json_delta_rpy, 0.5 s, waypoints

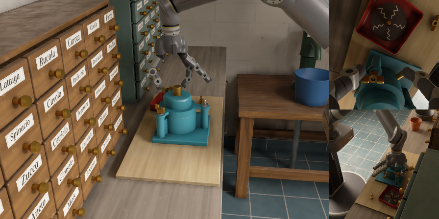R 662 -147 986, -1 0 -100, -91 -41 1, 65, tips 0 -45 176, 30 124 157, 0 43 178, -30 124 157. Camera 394 1028 1453, 22 -88 -43, -97 -24 -2

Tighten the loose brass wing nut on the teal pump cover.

{"arm": {"position": {"x": -52.8, "y": 5.2, "z": 0.5}, "rotation": {"roll": 0.2, "pitch": -0.4, "yaw": 0.0}, "thumb": {"thumb_x": 0.0, "thumb_y": -0.4, "thumb_z": 0.0}, "index": {"index_x": 0.0, "index_y": 0.3, "index_z": -0.2}, "middle": {"middle_x": 0.0, "middle_y": -0.3, "middle_z": 0.0}, "ring": {"ring_x": 0.0, "ring_y": -0.5, "ring_z": 0.4}}}
